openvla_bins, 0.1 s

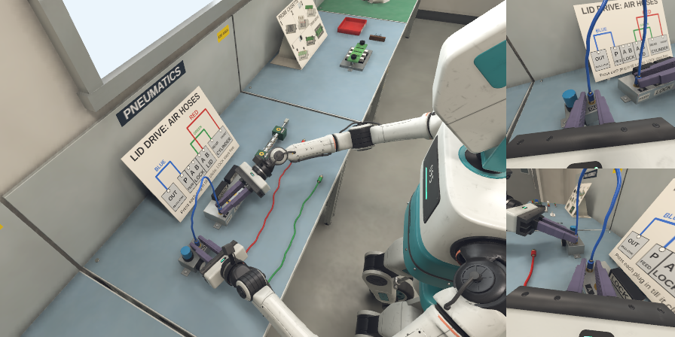R -106 133 1055, -73 68 -6, -59 -58 56, 22. L -171 233 970, -65 -23 73, 70 -57 44, 22. Base. Camera 932, -7 -66 -75

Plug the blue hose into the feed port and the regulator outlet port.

128 127 128 128 128 128 57 128 128 128 128 128 128 57 128 128 128
